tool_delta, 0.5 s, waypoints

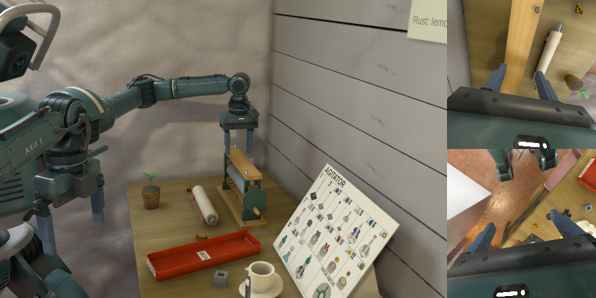R -258 400 691, 0 100 0, 42 0 91, 110. L 50 467 1313, 0 100 -1, -97 -1 -26, 59. Base. Camera 675, 0 33 94, 100 -1 0

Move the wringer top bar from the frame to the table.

R500500500 L487486538501499500500 B500500500
